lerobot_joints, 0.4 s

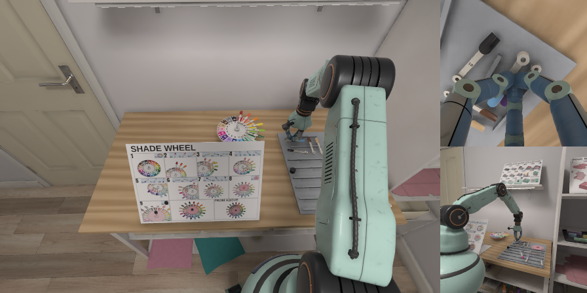R joints 32 55 74 3 49 -18, 506 -323 45, -3 1 -100, 96 -27 -4, 0, tips 0 -7 147, 5 4 147, -5 4 147. Torso joints 314. Base. Camera 40 185 741, 59 -20 -78, -33 -95 0
{"j1.pos": 31.8, "j2.pos": 54.7, "j3.pos": 74.4, "j4.pos": 2.8, "j5.pos": 48.9, "j6.pos": -17.8, "grip.pos": 0, "thumb_x.pos": 0.0, "thumb_y.pos": -6.8, "thumb_z.pos": 146.8, "index_x.pos": 4.9, "index_y.pos": 4.5, "index_z.pos": 146.8, "middle_x.pos": -5.0, "middle_y.pos": 4.5, "middle_z.pos": 146.8, "t1.pos": 314.3, "forward.pos": 0.0, "left.pos": 0.0, "turn_left.pos": 0.0}

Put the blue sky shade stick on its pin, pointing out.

{"j1.pos": 31.7, "j2.pos": 53.7, "j3.pos": 74.8, "j4.pos": 2.8, "j5.pos": 49.6, "j6.pos": -16.6, "grip.pos": 28, "thumb_x.pos": 0.0, "thumb_y.pos": 20.9, "thumb_z.pos": 127.2, "index_x.pos": -27.5, "index_y.pos": -15.6, "index_z.pos": 116.0, "middle_x.pos": 27.4, "middle_y.pos": -15.7, "middle_z.pos": 115.9, "t1.pos": 314.3, "forward.pos": -0.1, "left.pos": -0.2, "turn_left.pos": 0.0}
